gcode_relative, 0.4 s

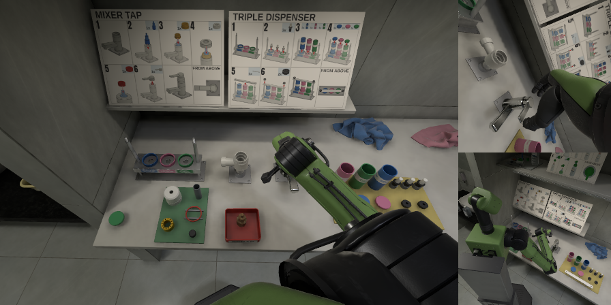R 403 -369 226, -6 -46 -89, 99 -16 1, 62, tips 15 8 124, 24 85 126, 6 86 125, -10 41 66. Base. Head -25 53. Camera 117 -32 787, 55 -25 -80, -42 -91 0

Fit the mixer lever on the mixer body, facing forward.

G91 G1 X-3.3 Y5.5 Z-0.1 A-2.0 B0.6 C4.8 S61.7
